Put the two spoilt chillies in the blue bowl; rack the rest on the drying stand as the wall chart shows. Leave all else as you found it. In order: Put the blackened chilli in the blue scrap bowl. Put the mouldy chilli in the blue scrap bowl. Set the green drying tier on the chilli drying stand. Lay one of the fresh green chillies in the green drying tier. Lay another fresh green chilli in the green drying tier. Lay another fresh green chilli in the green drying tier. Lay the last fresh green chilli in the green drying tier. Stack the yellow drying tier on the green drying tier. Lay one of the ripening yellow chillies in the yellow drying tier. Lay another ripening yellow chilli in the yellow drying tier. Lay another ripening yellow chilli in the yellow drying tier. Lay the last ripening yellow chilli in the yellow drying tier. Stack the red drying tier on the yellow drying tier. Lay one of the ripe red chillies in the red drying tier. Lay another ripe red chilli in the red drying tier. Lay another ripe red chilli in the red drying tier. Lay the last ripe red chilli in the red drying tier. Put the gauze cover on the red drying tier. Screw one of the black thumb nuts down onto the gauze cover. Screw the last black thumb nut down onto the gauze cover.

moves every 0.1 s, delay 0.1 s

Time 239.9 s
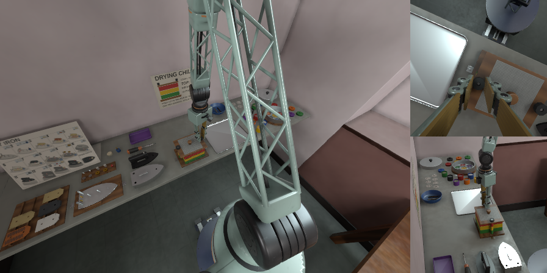C549 R491675402500600500427500432027e503478367 E472549

R500500500501475501500
R500499500501464500500
R500500500500461500500
R500500500499460500500
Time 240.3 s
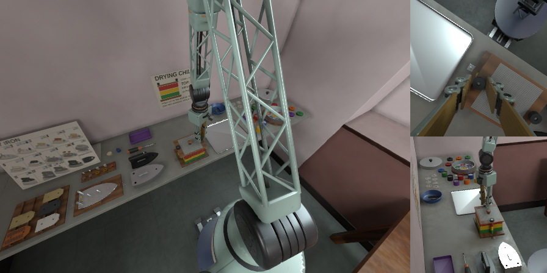C549 R491675402500600500444500417037e503478367 E472549

R500500500500460500500
R500500500500460500500
R500500500500461500500
R500500500500461500500
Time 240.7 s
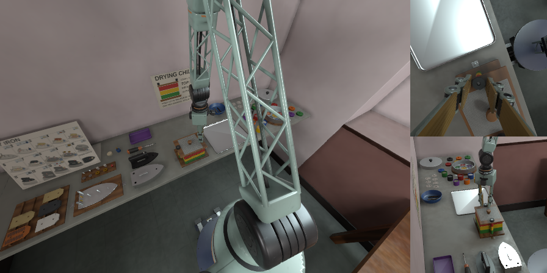C549 R491675402500600500503500400037e503478367 E472549

R500500500500461500500
R500500500500461500500
R500500500499461500500
R500500500499461500500
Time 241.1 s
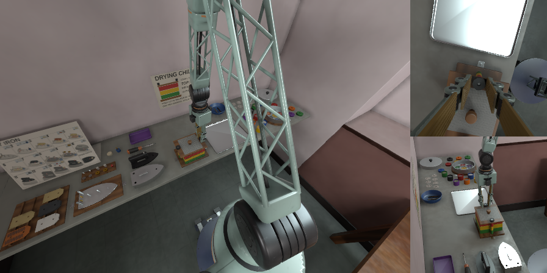C549 R491675402500600500560500420037e503478367 E472549

R500500500500461500500
R500500500500461500500
R500500500500461500500
R500500501500461500500
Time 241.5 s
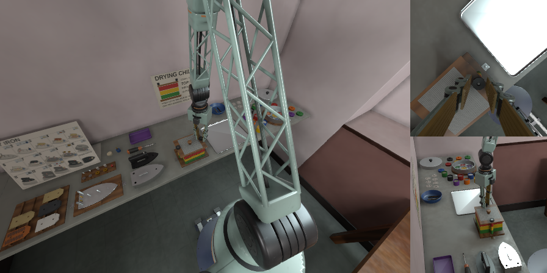C549 R491675402500600500595499468037e503478367 E472549

R500500500500461500500
R500500500500461500500
R500500500500460500500
R500500500500460500500
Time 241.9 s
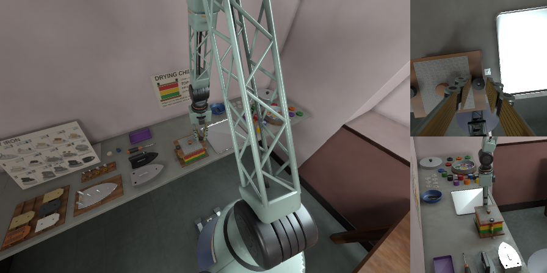C549 R491675402501600500596499528037e503478367 E472549

R500500500500461500500
R500500500499461500500
R500500500499461500500
R500500500500461500500
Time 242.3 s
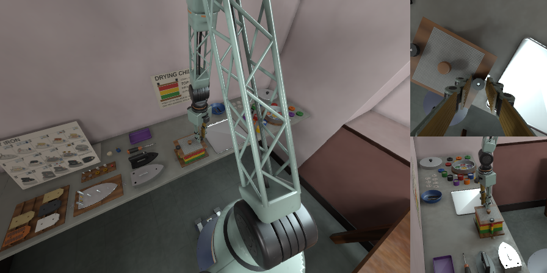C549 R491675402501600500562500578037e503478367 E472549

R500500500500461501500
R500500500500461501500
R501500500500461500500
R500500500500461500500
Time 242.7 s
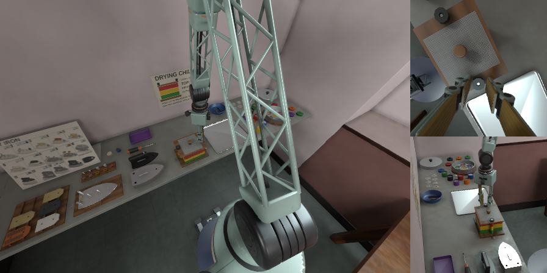C549 R491675402500600500514500599037e503478367 E472549

R500500500500461500500
R500500500500461500500
R500500500500461500500
R500500500500461500500
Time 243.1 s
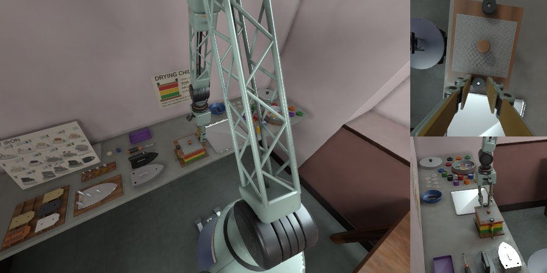C549 R491675402500600500448500586037e503478367 E472549

R500500500500461500500
R500500500500460500500
R500500500500461500500
R500500500500466500500
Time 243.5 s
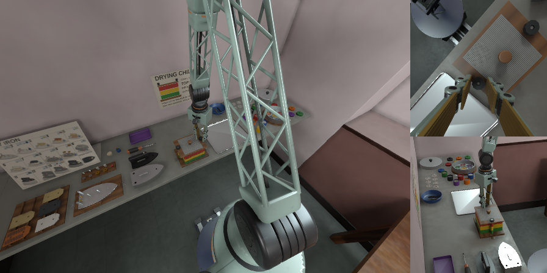C549 R491675402500600500408500540037e503478367 E472549

R500500500500481500500
hold
hold
R500500500500517500484
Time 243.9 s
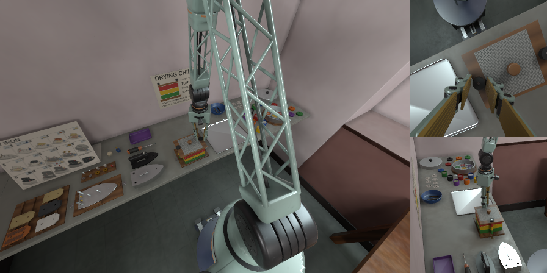C549 R491675402501600500400501509037e503478367 E472549

R500500500500534500500
R500500500500540500500
R500500500500540500500
R500500500500539500500
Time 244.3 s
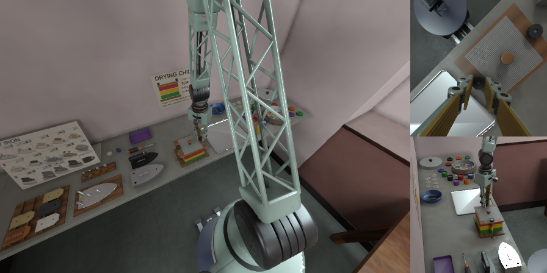C549 R491675402500600500412500548027e503478367 E472549

R500500500500539500500
R499500500500539500490
R499500500500539500500
R499500500500539500500
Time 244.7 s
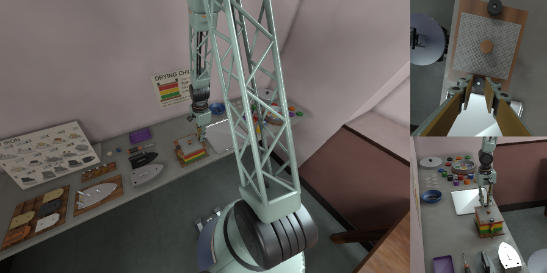C549 R491675402500600500456500590027e503478367 E472549

R499500500500540500500
R499500500500540500500
R499500500500539500500
R499500501500539499500
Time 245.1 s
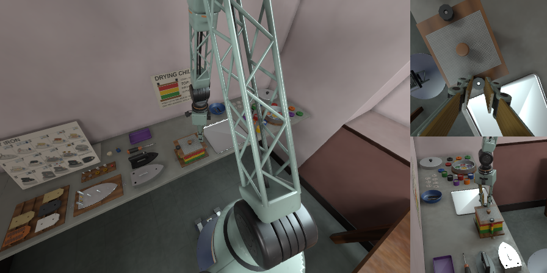C549 R491675402500600499515501599027e503478367 E472549

R499500501500539499500
R499500501501539500500
R499500501501539500500
R499500501501540500500
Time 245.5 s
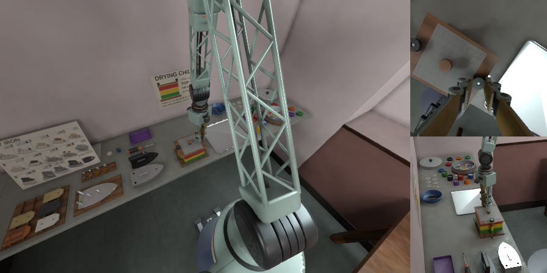C549 R491675402500600499569501573027e503478367 E472549

R499500501501540500500
R499500501501539499500
R500500501500539499500
R500500501500539500500
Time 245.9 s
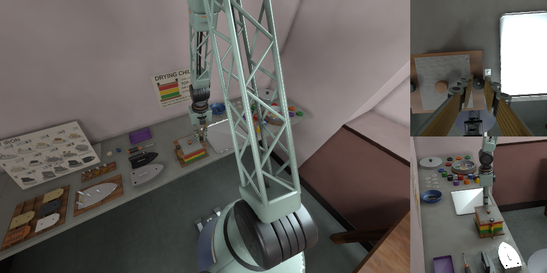C549 R491675402500600500598500520027e503478367 E472549

R500500501500539499500
R500500501500539499500
R500500501500540500500
R500500501500540499500
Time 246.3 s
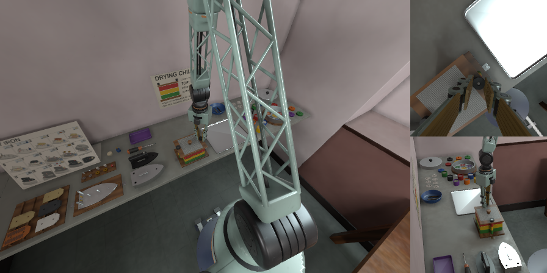C549 R491675402500600500592500461027e503478367 E472549

R500500501500539499500
R500500501500540500500
R500500501500541501500
R501500500500486499500
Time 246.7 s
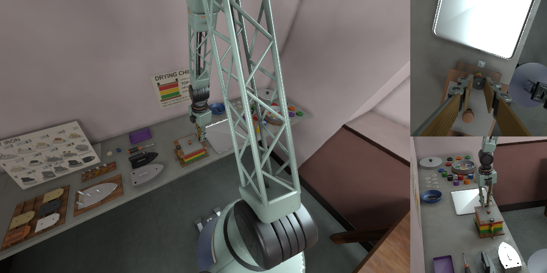C549 R491675402500600500553500416027e503478367 E472549

hold
hold
hold
hold
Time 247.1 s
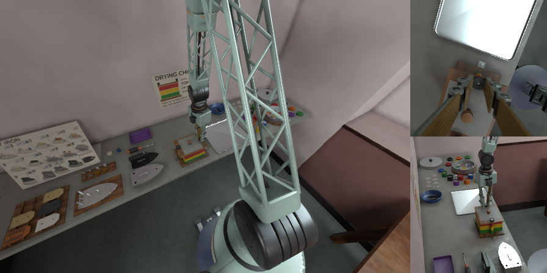C549 R491675402501600500563499422027e502478367 E472549

R501500500500508500500
R501499500500517500500
R501499500501522500500
R501499500501523500500
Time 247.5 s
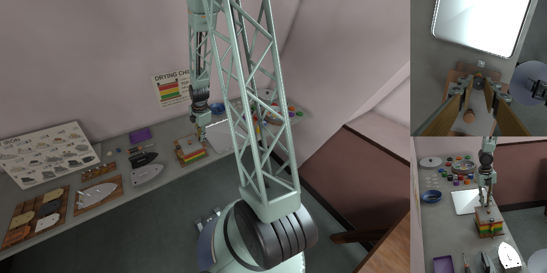C549 R491675402501600500554499416027e503478367 E472549

R501498500500524500500
R501498501500524500500
R501498500500524499500
R501497500500524499500
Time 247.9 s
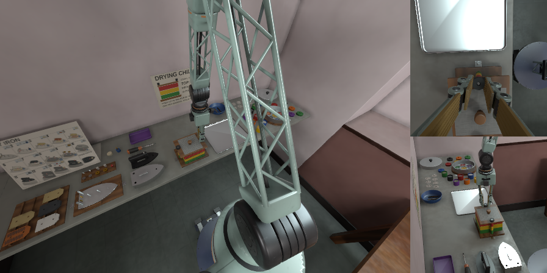C549 R491675402500600500525500403027e503478367 E472549

R500497500501524500500
R500497500501524501500
R500497501500523500500
R500496501499523500500
